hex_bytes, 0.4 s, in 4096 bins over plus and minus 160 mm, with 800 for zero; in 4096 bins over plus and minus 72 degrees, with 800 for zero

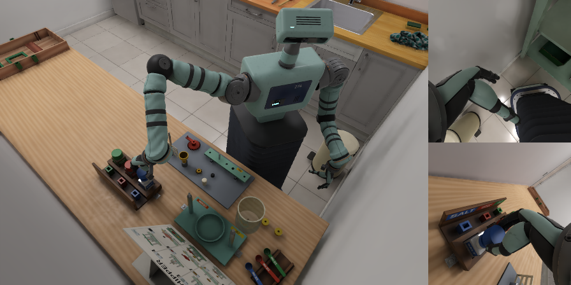R -264 883 553, 0 100 0, -93 0 38, 36, tips 13 14 104, 18 64 105, 3 62 105. L 536 1141 682, -55 77 34, -53 -63 57, 81, tips 13 10 103, 18 -89 104, 3 -90 105. Base. Camera 1896, 2 78 63, 100 -2 0

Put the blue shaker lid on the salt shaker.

7F980182E7FF8017EABB2800800800800800800800800800800800800800800800000800800800800800800800800800800800800
